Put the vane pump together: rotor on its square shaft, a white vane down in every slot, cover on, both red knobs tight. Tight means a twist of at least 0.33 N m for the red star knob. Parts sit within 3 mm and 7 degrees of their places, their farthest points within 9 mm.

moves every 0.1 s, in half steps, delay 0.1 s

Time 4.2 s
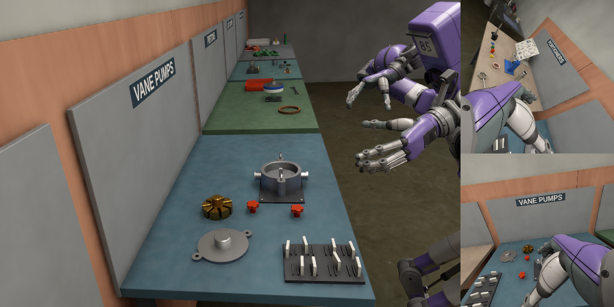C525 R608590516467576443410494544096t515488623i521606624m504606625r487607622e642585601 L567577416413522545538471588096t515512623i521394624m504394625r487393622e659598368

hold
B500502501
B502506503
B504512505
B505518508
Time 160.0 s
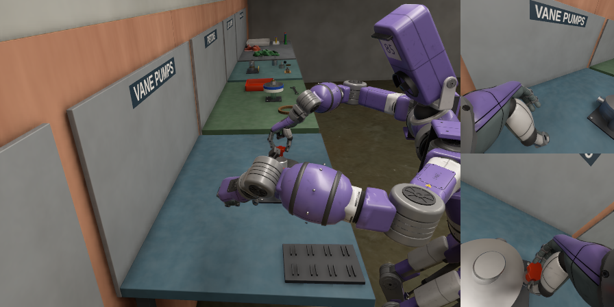C525 R543646566500600500418499557034t514522624i523571625m506571625r489543555e621603600 L501628446523582552591500459053t515487624i524419626m506419625r490460566e580602384

Rt501500500i500501500m500501500
Rt500499500i500502500m500501500
Rt500498500i500502500m500502500
Rt500498500i500502500m500502500
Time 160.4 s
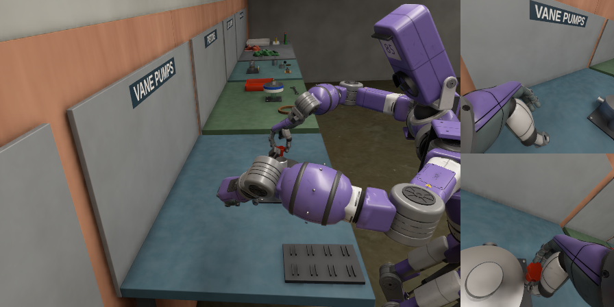C525 R543646566500600500425500566038t514520624i523573625m506573625r489543555e620603599 L501628446523582552591500459053t515487624i524419626m506419625r490460566e580602384

Rt500494500i500505500m500505500r500499502
Rt501494500i500506500m500506500r500499505
Ri500505500
Rr501499505
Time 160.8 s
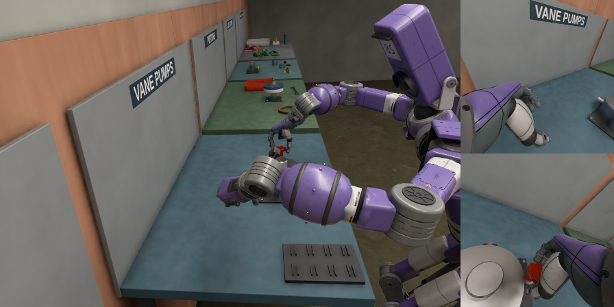C525 R543646566500600500424500565050t515514624i523579625m506579625r489542560e620603599 L501628446523582552591500459053t515487624i524419626m506419625r490460566e580602384

Rr501499505
hold
Rr500499503
Rr500499502
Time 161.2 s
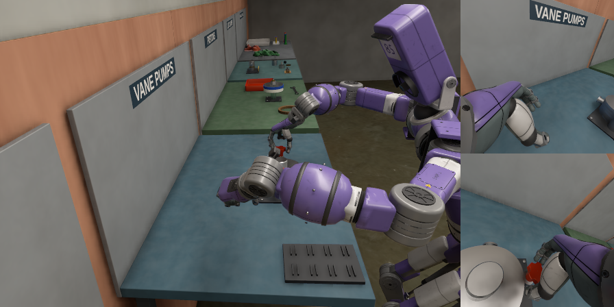C525 R543646566500600500424500565051t515513624i523580625m506580625r490541565e620603599 L501628446523582552591500459053t515487624i524419626m506419625r490460566e580602384

hold
R500500500500496500500
R500500500500476500500
R500500500500450500500
R502500502501432504500
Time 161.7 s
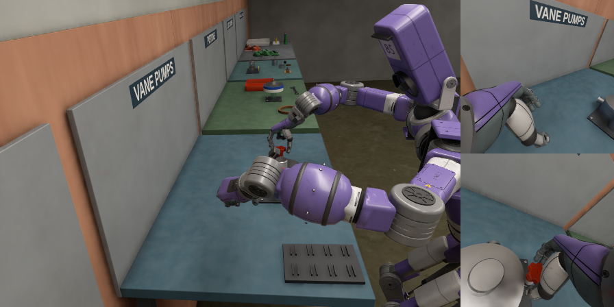C525 R543646566500600500415500552051t515513624i523580625m506580625r490540566e623604601 L501628446523582552591500459053t515487624i524419626m506419625r490460566e580602384

R504502503503424509500e562504532
R506506503503442519500
R506506501504464527500
R506508499503478533500
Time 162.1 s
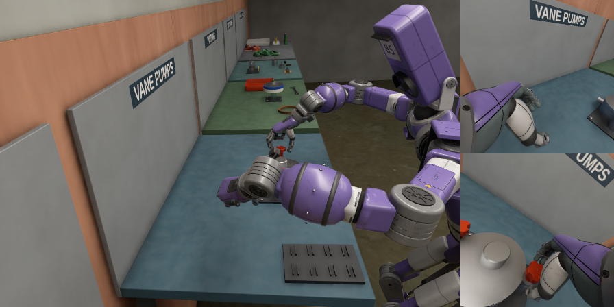C525 R544647566488599501402488514051t515513624i523580625m506580625r490540566e635606607 L501628446523582552591500459053t515487624i524419626m506419625r490460566e580603384

R508510499503482533500
R508508501501486529500
R506506501502488523500
R502504500500494512500
